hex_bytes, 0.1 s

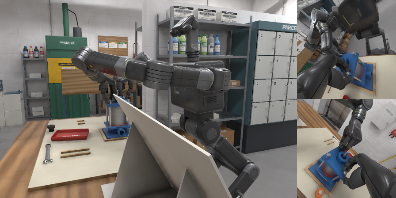R -122 160 1041, -9 99 -6, -82 -10 -56, 16, tips 10 32 124, 24 61 125, 7 64 126, -10 41 59, -22 39 53. L -176 158 925, 5 99 10, -50 11 -86, 9, tips 16 -35 123, 25 -62 125, 6 -55 123, -10 -40 59, -22 -40 53. Base. Camera 343, 0 16 99, 100 -1 0

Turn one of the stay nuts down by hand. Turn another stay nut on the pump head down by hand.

800800800800800800D538008008008008008008008008008008008008008008008067F47A37FA7F77A4DEF800800800800800800800800800800800800800800800800800800
